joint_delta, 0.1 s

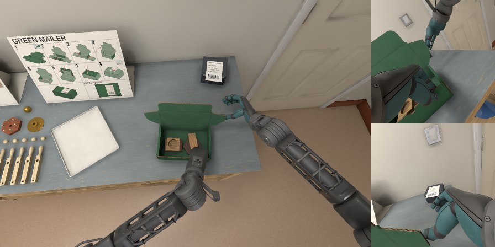R joints 11 47 -38 104 31 -23 79, 543 -157 949, 21 76 -62, 96 -27 -1, 56, tips 15 12 125, 21 82 126, 4 82 125, -12 83 122. L joints -6 10 -56 110 -33 -65 49, 350 -61 879, 18 -5 -98, -96 22 -18, 0, tips 16 -40 124, 20 -53 126, 5 -51 124, -13 -48 122. Torso joints 638. Base. Head 0 69. Camera 216 0 1616, 36 0 -93, 0 -100 0

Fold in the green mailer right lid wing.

R444503532544461490519499t500500500i500500500m500501500r500500500 L499500500496499501502500t504469482i499522489m500508496r501506497 B500500500 E501500
